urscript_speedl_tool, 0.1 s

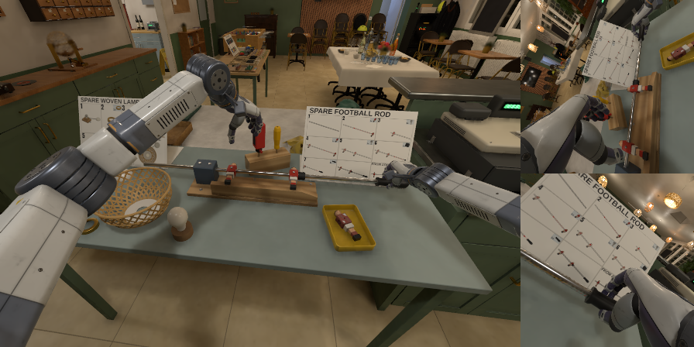R 465 517 611, 1 94 35, 14 -35 93, 21, tips 12 28 124, 22 65 126, 5 65 125, -10 43 55, -22 42 50. L -49 314 586, -16 97 20, -80 0 -60, 68, tips 16 -5 125, 21 -88 125, 5 -88 126, -12 -89 122, -27 -90 109. Base. Head 2 38. Camera 596, 0 62 79, 100 0 0

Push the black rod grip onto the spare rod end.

speedl(in_tool([-0.028, 0.002, -0.001, 0.00, 0.00, 0.00]), a=5) # right
rq_move(237) # right
set_thumb([0.000, 0.000, 0.000]) # right
set_index([0.000, 0.000, 0.000]) # right
set_middle([0.000, 0.000, 0.000]) # right
set_ring([0.000, 0.000, 0.000]) # right
set_little([0.000, 0.000, 0.000]) # right
speedl(in_tool([0.000, 0.000, 0.000, 0.00, 0.00, 0.00]), a=5) # left
rq_move(74) # left
set_thumb([0.000, 0.000, 0.000]) # left
set_index([0.000, 0.000, 0.000]) # left
set_middle([0.000, 0.000, 0.000]) # left
set_ring([0.000, 0.000, 0.000]) # left
set_little([0.000, 0.000, 0.000]) # left
set_base([0.000, 0.002, 0.01])
set_head([0.00, 0.00])
